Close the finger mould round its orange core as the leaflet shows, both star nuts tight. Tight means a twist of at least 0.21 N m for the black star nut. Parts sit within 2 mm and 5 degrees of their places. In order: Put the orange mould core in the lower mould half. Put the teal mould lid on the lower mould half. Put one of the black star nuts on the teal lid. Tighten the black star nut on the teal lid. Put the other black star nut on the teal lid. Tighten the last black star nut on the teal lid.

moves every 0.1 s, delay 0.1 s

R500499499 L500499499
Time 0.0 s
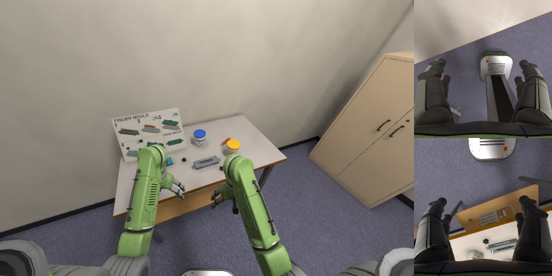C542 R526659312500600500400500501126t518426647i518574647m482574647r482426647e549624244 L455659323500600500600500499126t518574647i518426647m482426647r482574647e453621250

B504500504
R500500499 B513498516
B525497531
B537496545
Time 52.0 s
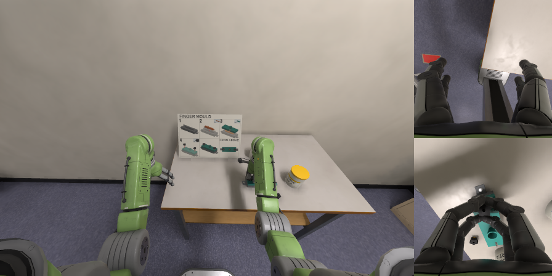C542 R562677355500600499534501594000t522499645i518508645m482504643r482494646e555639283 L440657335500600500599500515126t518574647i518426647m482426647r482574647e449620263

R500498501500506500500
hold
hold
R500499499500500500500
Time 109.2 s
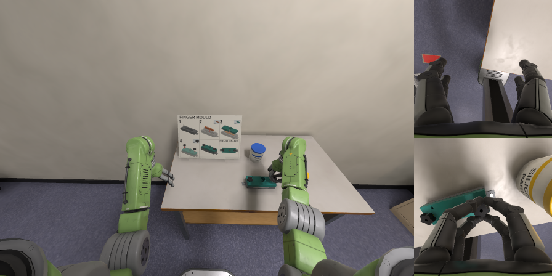C542 R596676354500600500597500474000t519494646i518508646m482506646r482494646e568617282 L440659335500600500599500515126t518574647i518426647m482426647r482574647e449622263

R499501498i501491496m501490496r501512495
R499502499m501490496r501512495
R500503500
R500504499
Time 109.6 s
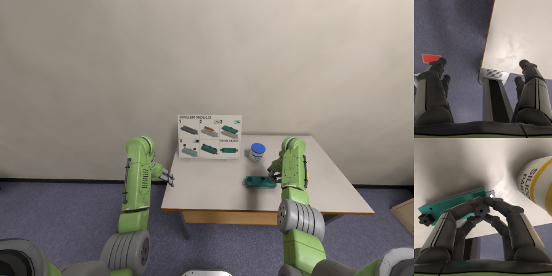C542 R596677354500600500597500474000t519494645i518507646m482506646r482495647e568618282 L440659335500600500599500515126t518574647i518426647m482426647r482574647e449622263

R500504499
hold
R500500499
Ri501491496m501489495r501512494
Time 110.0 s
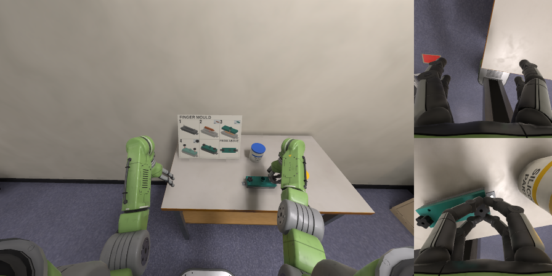C542 R596679354500600500597500474000t519494645i518507646m482506646r482495647e568619282 L440659335500600500599500515126t518574647i518426647m482426647r482574647e449622263

hold
R500500499500501500500t499507497i501490495m501488494r501513493
R500500499500507500500t499509496i501487494m501485492r501516492
R499500499500516500500t499508497i501489495m501486493r501515493
R499500499501526500500t499509496i501488494m501486492r501515492
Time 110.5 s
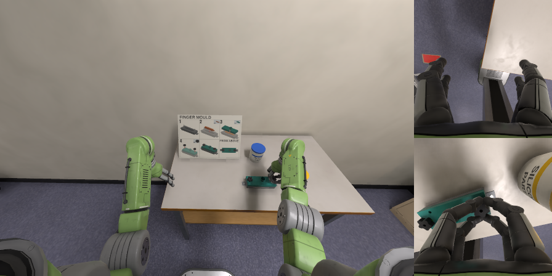C542 R596679354500600500594500467000t519494645i518507646m482505646r482495646e568619282 L440659335500600500599500515126t518574647i518426647m482426647r482574647e449622263

R499500499501535500500t499510495i501486493m501483491r501517491
R499500499500544500500t499511494i501484492m501481490r501519490
R499500499500552500500t499512494i501483491m501480489r501520489
R498500499500555500500i501483491m501480489r501520489
